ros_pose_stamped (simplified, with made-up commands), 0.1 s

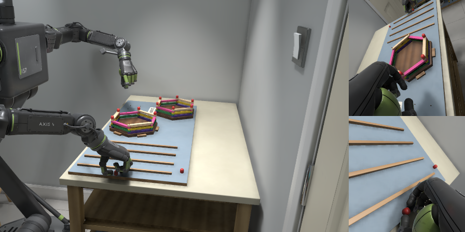R 495 -232 11, 0 0 -100, 86 51 0, 8, tips 17 30 106, 18 64 108, 6 43 74, -10 40 66, -21 39 59. L 366 366 139, -1 0 -100, -50 87 0, 8, tips 18 -31 106, 18 -64 108, 6 -43 74, -10 -40 66, -21 -39 59. Base. Camera 760 -1135 557, -9 94 -34, 99 11 5
right_pose: {position: {x: 0.4952, y: -0.2323, z: 0.0112}, orientation: {x: 0.496, y: 0.869, z: 0.002, w: 0.001}}
right_gripper: {position: 0.0085}
right_thumb: {thumb_x: 0.0172, thumb_y: 0.0299, thumb_z: 0.1064}
right_index: {index_x: 0.0176, index_y: 0.0638, index_z: 0.1080}
right_middle: {middle_x: 0.0058, middle_y: 0.0430, middle_z: 0.0740}
right_ring: {ring_x: -0.0098, ring_y: 0.0399, ring_z: 0.0656}
right_little: {little_x: -0.0210, little_y: 0.0389, little_z: 0.0592}
left_pose: {position: {x: 0.3659, y: 0.3663, z: 0.1394}, orientation: {x: 0.259, y: -0.966, z: 0.001, w: 0.004}}
left_gripper: {position: 0.0081}
left_thumb: {thumb_x: 0.0180, thumb_y: -0.0305, thumb_z: 0.1062}
left_index: {index_x: 0.0177, index_y: -0.0642, index_z: 0.1081}
left_middle: {middle_x: 0.0061, middle_y: -0.0431, middle_z: 0.0739}
left_ring: {ring_x: -0.0101, ring_y: -0.0401, ring_z: 0.0663}
left_little: {little_x: -0.0213, little_y: -0.0391, little_z: 0.0595}
base: {forward: 0.0000, left: 0.0000, turn_left: 0.000}

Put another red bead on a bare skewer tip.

right_pose: {position: {x: 0.4953, y: -0.2322, z: 0.0115}, orientation: {x: 0.496, y: 0.869, z: 0.002, w: 0.001}}
right_gripper: {position: 0.0012}
right_thumb: {thumb_x: 0.0181, thumb_y: 0.0349, thumb_z: 0.1064}
right_index: {index_x: 0.0186, index_y: 0.0588, index_z: 0.1080}
right_middle: {middle_x: 0.0062, middle_y: 0.0431, middle_z: 0.0739}
right_ring: {ring_x: -0.0098, ring_y: 0.0398, ring_z: 0.0654}
right_little: {little_x: -0.0207, little_y: 0.0389, little_z: 0.0592}
left_gripper: {position: 0.0085}
left_thumb: {thumb_x: 0.0180, thumb_y: -0.0304, thumb_z: 0.1062}
left_index: {index_x: 0.0173, index_y: -0.0639, index_z: 0.1084}
left_middle: {middle_x: 0.0061, middle_y: -0.0431, middle_z: 0.0741}
left_ring: {ring_x: -0.0102, ring_y: -0.0402, ring_z: 0.0660}
left_little: {little_x: -0.0210, little_y: -0.0391, little_z: 0.0594}
